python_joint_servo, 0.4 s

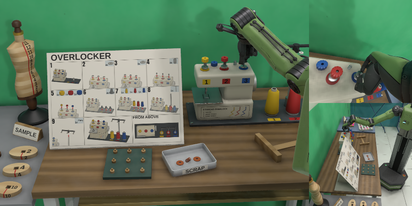R joints 42 43 71 -99 57, 539 -583 219, 0 0 -100, 14 -99 0, 9, tips 18 30 107, 18 63 109, 6 44 64, -10 42 58. Torso joints 770. Base. Camera -72 757 856, 54 -69 -48, -80 -60 -3
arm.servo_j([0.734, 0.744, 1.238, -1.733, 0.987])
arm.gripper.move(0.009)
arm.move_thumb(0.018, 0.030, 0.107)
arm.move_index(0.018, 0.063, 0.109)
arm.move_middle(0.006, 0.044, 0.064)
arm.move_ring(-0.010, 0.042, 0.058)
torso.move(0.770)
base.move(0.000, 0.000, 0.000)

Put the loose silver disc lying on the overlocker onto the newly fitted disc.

arm.servo_j([0.713, 0.736, 1.221, -1.705, 1.009])
arm.gripper.move(0.000)
arm.move_thumb(0.017, 0.032, 0.105)
arm.move_index(0.019, 0.058, 0.106)
arm.move_ring(-0.010, 0.041, 0.058)
